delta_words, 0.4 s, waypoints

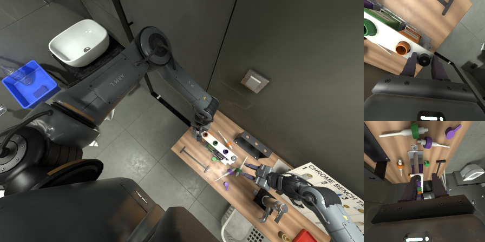R 326 744 -13, -49 82 30, -53 0 -85, 39. L 98 783 217, 0 100 0, -94 0 34, 38. Base. Camera 1815, 0 95 32, 100 0 0

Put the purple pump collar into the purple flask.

R left 2 down 21 tipnear 10 cw 18 tipleft 2 open 3 L up 15 ccw 20 B500500500
